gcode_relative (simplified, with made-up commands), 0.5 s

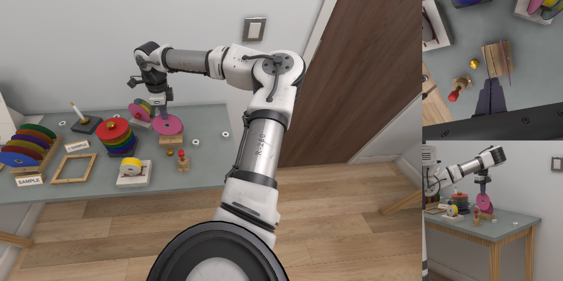R 739 225 167, 1 1 -100, 99 17 1, 0. Base. Camera 247 7 618, 65 5 -76, 8 -100 0

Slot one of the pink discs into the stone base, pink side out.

G91 G1 X-27.8 Y-5.0 Z66.3 A-0.5 B-0.2 C0.0 S0.4
